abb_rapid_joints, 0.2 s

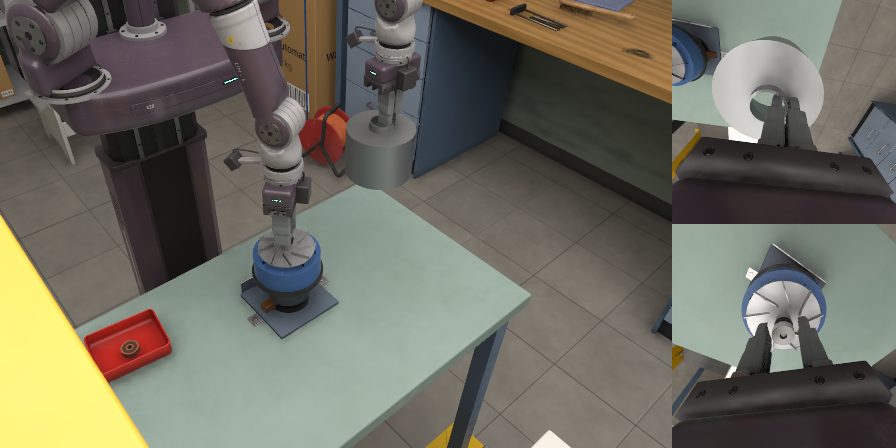R joints -31 37 34 88 1 21 -12, 389 10 186, -1 0 -100, -67 74 0, 36. L joints 16 6 40 106 0 28 -16, 363 275 306, 0 0 -100, 0 100 0, 7. Torso joints 885. Base. Camera 1041 -425 886, -57 49 -66, 64 77 2
T_ROB_R: MoveAbsJ [-31.0,37.3,34.2,88.2,0.6,20.5,-11.9], vmax, fine, tool0;
T_ROB_R: g_MoveTo 35.5;
T_ROB_L: MoveAbsJ [15.8,5.8,40.0,105.8,0.0,28.1,-15.6], vmax, fine, tool0;
T_ROB_L: g_MoveTo 7.4;
Set_torso [884.6];
Set_base [0.0,0.0,0.0];

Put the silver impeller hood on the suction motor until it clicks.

T_ROB_R: MoveAbsJ [-30.9,37.6,34.1,87.9,0.5,20.7,-18.0], vmax, fine, tool0;
T_ROB_L: MoveAbsJ [15.7,5.0,40.1,106.7,0.2,28.2,-15.6], vmax, fine, tool0;
T_ROB_L: g_MoveTo 0.0;
Set_base [0.1,0.1,0.0];
